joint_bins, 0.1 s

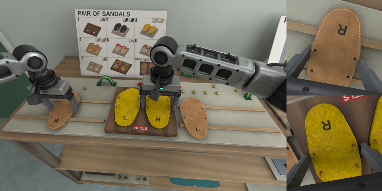R joints 76 19 -80 93 77 -96 74, 434 -34 53, -1 -1 -100, 3 100 -1, 101. L joints 70 65 -77 103 80 -87 37, 424 327 29, -1 1 -100, 1 100 1, 92. Torso joints 352. Base. Head 3 46. Camera 120 4 426, 69 4 -72, 5 -100 0

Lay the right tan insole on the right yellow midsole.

128 128 128 128 128 128 128 234 129 128 128 128 129 127 128 202 128 128 128 128 128 128
